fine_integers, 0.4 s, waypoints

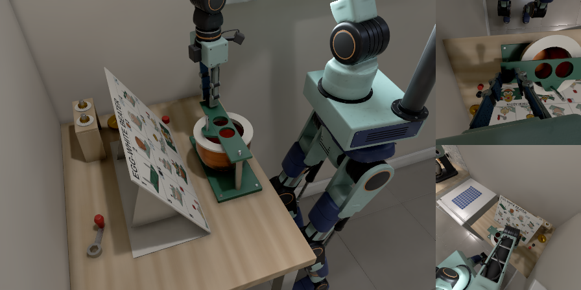R 401 -84 170, 0 0 -100, -30 95 0, 32. Base. Camera 574 720 758, -17 -70 -69, -97 24 0
40120,-8404,17030,4771,-31037,27,3161,0,0,0

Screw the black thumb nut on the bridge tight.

40049,-8443,16961,17129,-26337,22,3164,-1,1,0
